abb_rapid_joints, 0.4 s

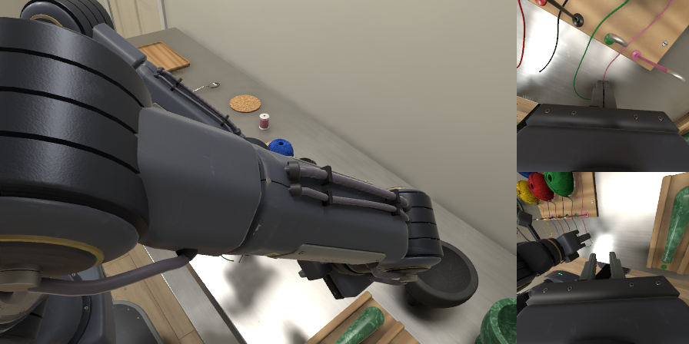R joints 37 22 8 94 6 69 -30, 414 -352 139, 2 50 -87, -3 -87 -50, 24. L joints -49 73 -4 67 -12 56 76, 417 -210 14, 0 0 -100, 35 -94 0, 1. Torso joints 504. Camera 158 -535 609, 48 55 -68, 77 -64 3
T_ROB_R: MoveAbsJ [37.3,21.6,8.1,93.7,6.4,68.9,-30.3], vmax, fine, tool0;
T_ROB_R: g_MoveTo 23.6;
T_ROB_L: MoveAbsJ [-49.4,72.9,-3.7,66.8,-11.8,56.0,76.0], vmax, fine, tool0;
T_ROB_L: g_MoveTo 0.9;
Set_torso [504.4];

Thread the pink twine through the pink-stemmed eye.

T_ROB_R: MoveAbsJ [37.1,22.7,9.4,95.0,10.3,66.3,-30.1], vmax, fine, tool0;
T_ROB_L: MoveAbsJ [-45.9,63.1,0.7,71.2,-12.7,55.1,64.0], vmax, fine, tool0;
T_ROB_L: g_MoveTo 3.3;
